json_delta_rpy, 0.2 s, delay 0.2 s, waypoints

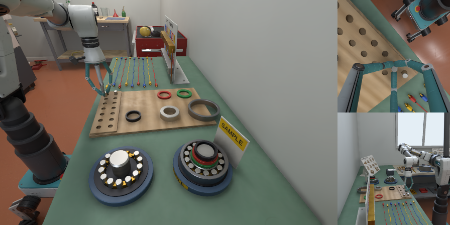R 398 51 907, 0 0 -100, -41 91 0, 10, tips 0 -6 199, 6 3 199, -18 11 199. Base. Camera 657 -576 1270, 5 80 -60, 100 -4 3

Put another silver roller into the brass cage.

{"arm": {"position": {"x": 55.3, "y": -112.4, "z": 40.0}, "rotation": {"roll": 0.4, "pitch": 0.0, "yaw": 4.8}, "grip": 0.00, "thumb": {"thumb_x": 0.0, "thumb_y": 1.9, "thumb_z": -0.6}, "index": {"index_x": -5.2, "index_y": -0.7, "index_z": -1.8}, "middle": {"middle_x": 6.1, "middle_y": -3.3, "middle_z": -0.9}}}
